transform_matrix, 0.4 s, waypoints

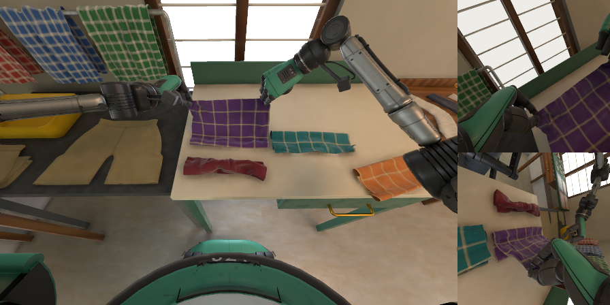R 557 -129 982, 47 12 -88, -49 86 -14, 0, tips 12 40 125, 17 52 126, 7 45 63, -10 43 56, -22 42 51. L 557 132 982, 38 -31 -87, -88 16 -44, 0, tips 15 -41 124, 16 -54 126, 6 -45 63, -10 -43 56, -22 -42 51. Base. Head 0 48. Camera 125 0 1297, 58 0 -81, 0 -100 0
right matrix: -0.736 -0.489 0.468 0.557 -0.495 0.860 0.118 -0.129 -0.460 -0.145 -0.876 0.982; gripper: 0.000; thumb: 0.012 0.040 0.125; index: 0.017 0.052 0.126; middle: 0.007 0.045 0.063; ring: -0.010 0.043 0.056; little: -0.022 0.042 0.051
left matrix: -0.280 -0.883 0.376 0.557 -0.936 0.162 -0.314 0.132 0.216 -0.440 -0.872 0.982; gripper: 0.000; thumb: 0.015 -0.041 0.124; index: 0.016 -0.054 0.126; middle: 0.006 -0.045 0.063; ring: -0.010 -0.043 0.056; little: -0.022 -0.042 0.051
base: 0.000 0.000 0.000
head: 0.001 0.839

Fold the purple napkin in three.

right matrix: -0.735 -0.487 0.472 0.559 -0.495 0.861 0.117 -0.130 -0.463 -0.147 -0.874 0.981; thumb: 0.016 0.055 0.120; index: 0.018 0.038 0.120; little: -0.021 0.041 0.051
left matrix: -0.281 -0.880 0.383 0.559 -0.936 0.162 -0.313 0.132 0.214 -0.446 -0.869 0.982; thumb: 0.016 -0.053 0.120; index: 0.018 -0.040 0.121; little: -0.021 -0.041 0.051
base: 0.000 0.001 -0.001
